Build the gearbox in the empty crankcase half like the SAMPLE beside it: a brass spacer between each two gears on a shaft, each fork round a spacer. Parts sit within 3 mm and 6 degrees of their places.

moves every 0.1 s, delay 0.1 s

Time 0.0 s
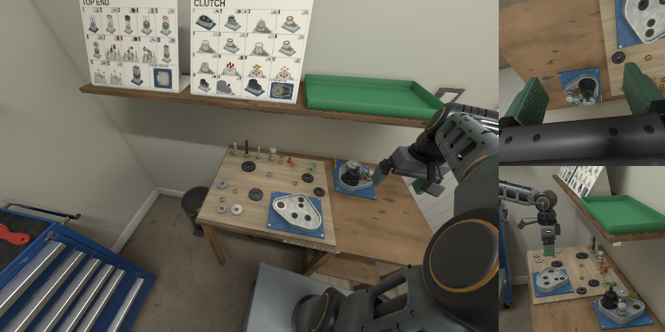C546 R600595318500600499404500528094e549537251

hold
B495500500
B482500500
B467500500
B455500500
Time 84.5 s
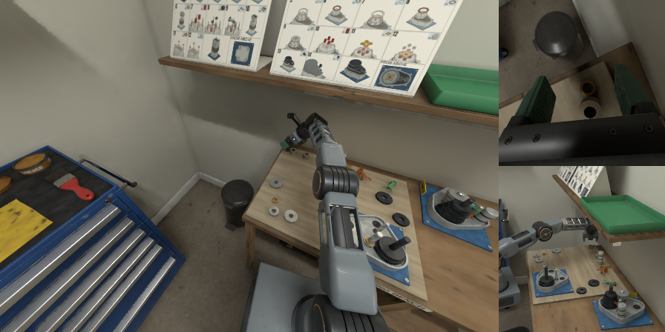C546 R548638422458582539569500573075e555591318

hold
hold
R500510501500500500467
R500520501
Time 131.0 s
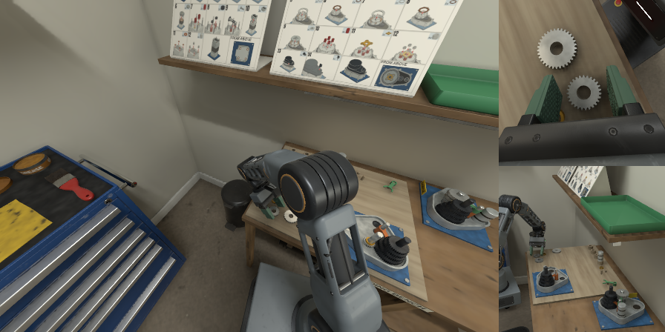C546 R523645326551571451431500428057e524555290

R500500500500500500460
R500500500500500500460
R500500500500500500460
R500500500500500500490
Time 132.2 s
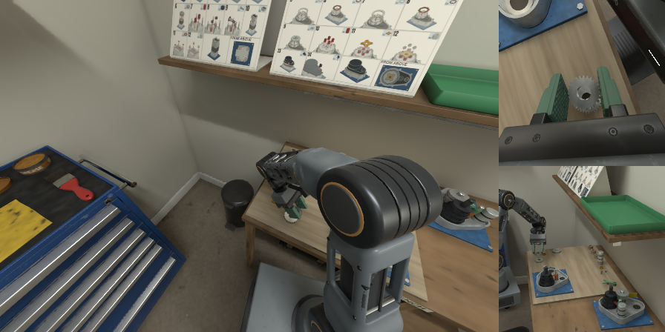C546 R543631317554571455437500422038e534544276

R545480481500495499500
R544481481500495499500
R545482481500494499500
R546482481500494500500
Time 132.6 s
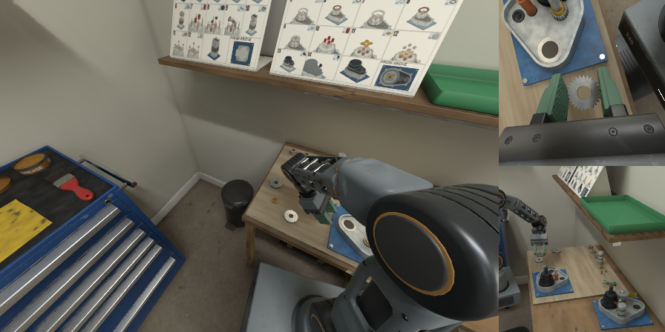C546 R563622308558571460443500418038e542538261

R546484480499495500500
R546488480499495499500
R543493482500495499500
R540497484500496499500
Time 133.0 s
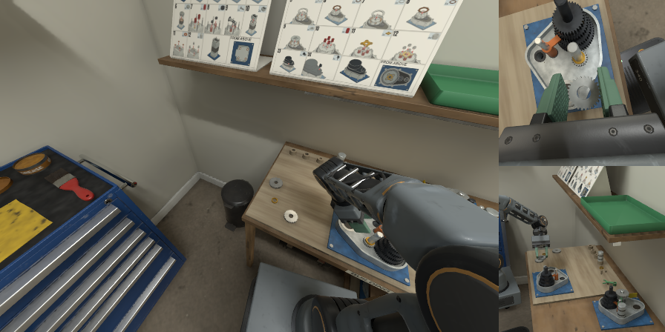C546 R583617299561571464449499414038e544536246

R532499486500496499500
R522501491
R513501495
R506500499500499500500
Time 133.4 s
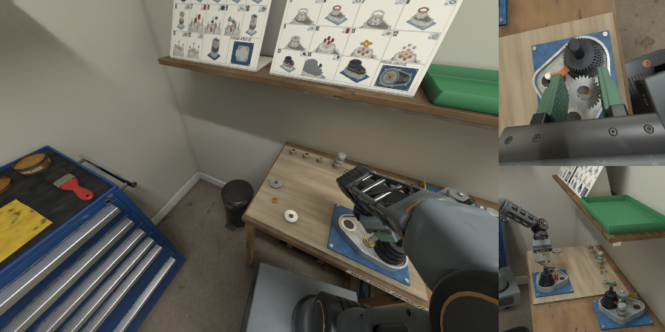C546 R595617294562571467453500412038e543537241

hold
hold
hold
hold
R500504500
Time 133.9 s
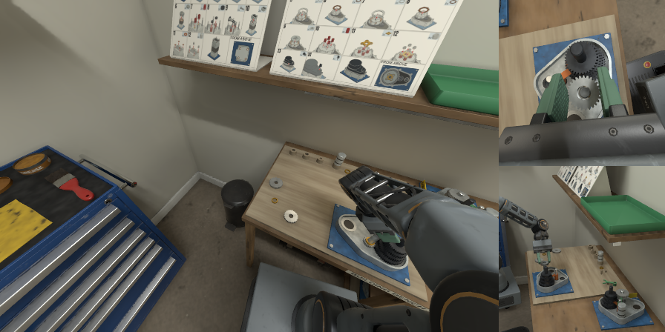C546 R596616293563571468454500411038e543537240

R500507501
R500509501
R500510500
R500514500
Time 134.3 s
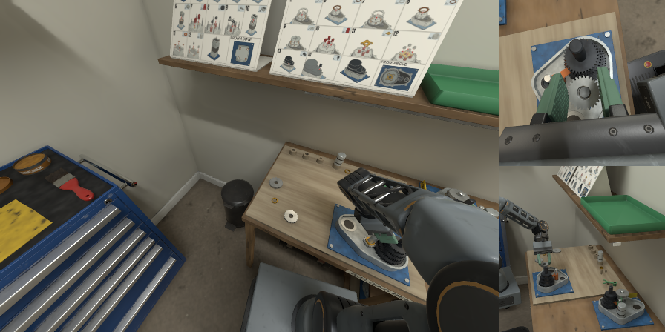C546 R596619294563571467454500411038e544536242

R500519500
R500522500
R500522500
R500517500
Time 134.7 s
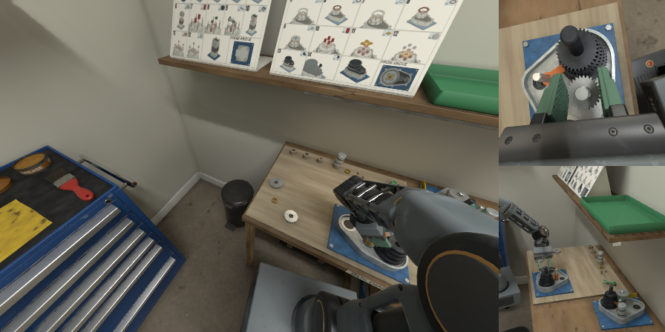C546 R596627294563571467454500411038e545537248

R500512500
R500506500
hold
hold
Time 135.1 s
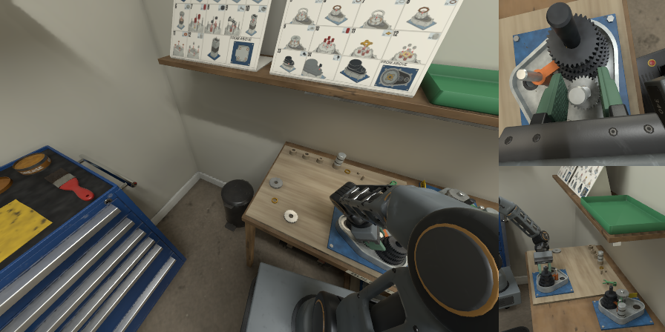C546 R596633293563571467454500411038e547537253

R500499500500500500510
R500499500500500500509
R500499500
R499497501
R496489503
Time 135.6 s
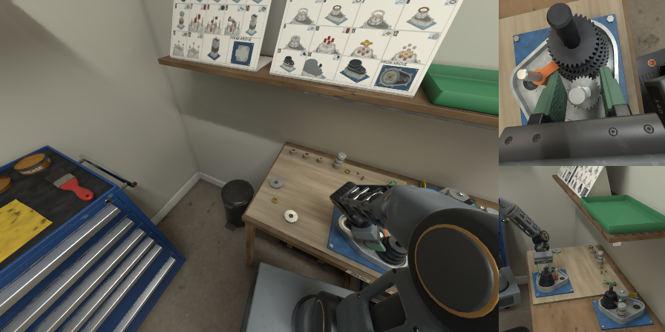C546 R596633294563571467454500411047e547537252

R490483506
R476489514
R463498523500501500500
R456503527
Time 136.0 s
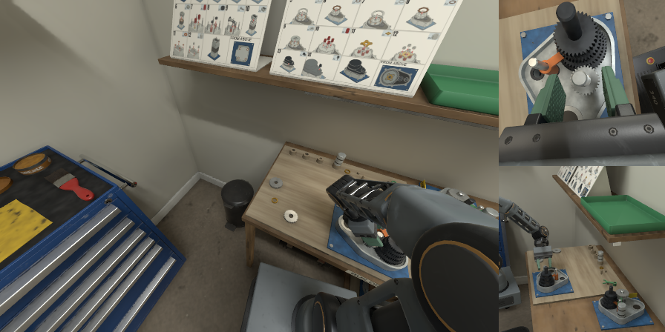C546 R590628297563571468454500411047e545537250

R456505527
R456507527
R456508527
R455507527500501501500
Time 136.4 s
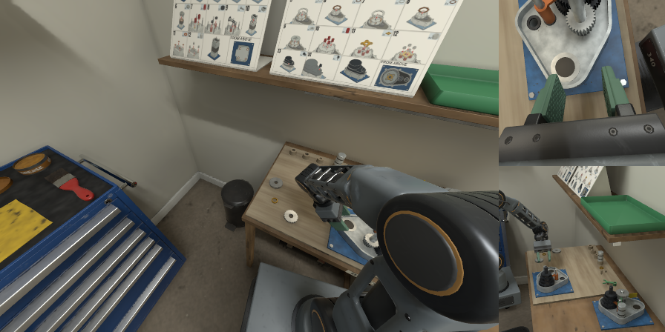C546 R571629309563570467454500411047e543538261

R455507527
R457507527500501500500
R456507527500501500500
R456507527
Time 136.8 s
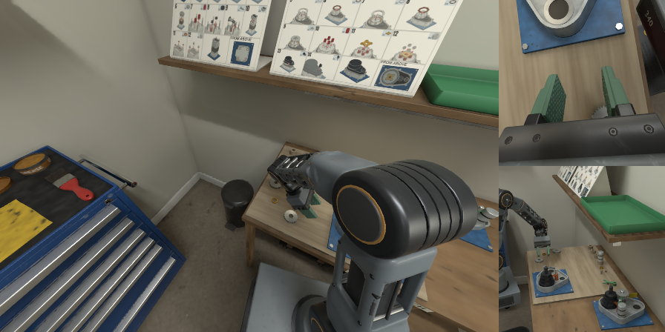C546 R552632321563570466453500412047e536543274

R457507527
R460507525500501501500
R466506521
R476505515
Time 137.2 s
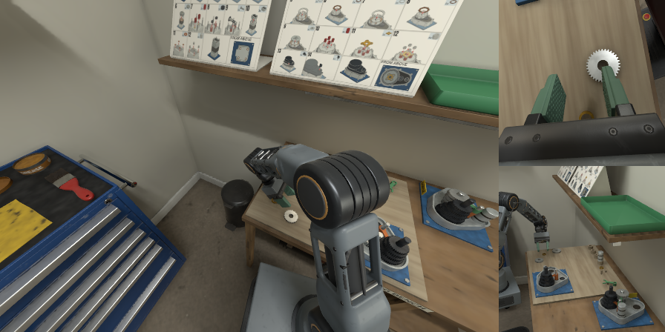C546 R533635333562570466452500412047e528550285

R485503510
R493501505
hold
R500501500
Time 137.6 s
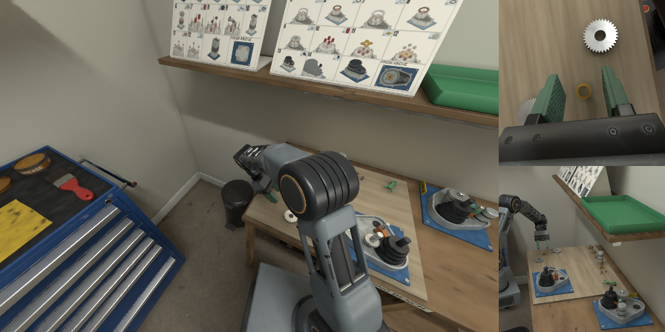C546 R525636338562571466451500413047e524554290

hold
R501502500500500500494
R502510501
R504520503
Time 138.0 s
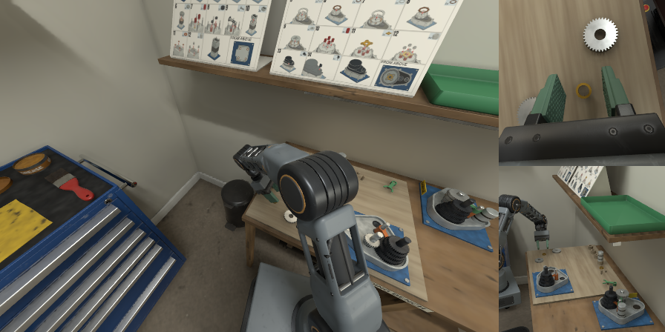C546 R525637338562571466451500413047e523555290

R503521503
R501516501
R500509500
hold
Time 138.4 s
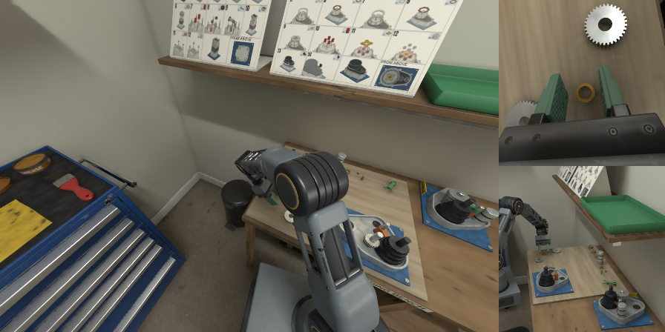C546 R526645339562571465451500413041e522558294

hold
hold
R500500500500500500460
hold
hold
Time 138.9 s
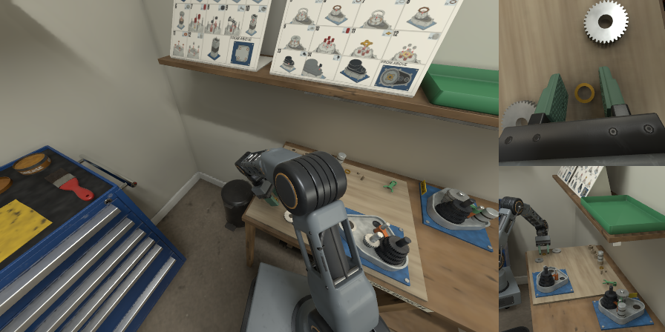C546 R526646339562571466451500413041e522558294

hold
hold
hold
R503493498
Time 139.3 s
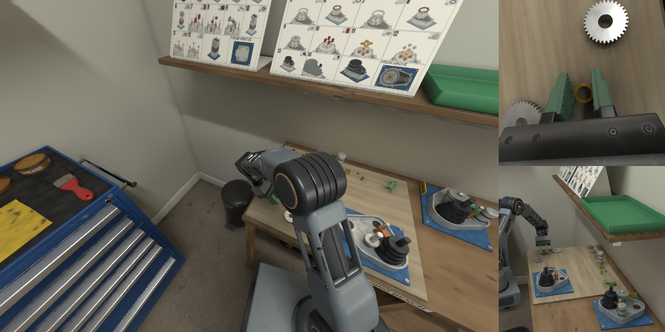C546 R526646339562571466451500413024e522558294

R507482495
R517476489
R531477481
R541478475
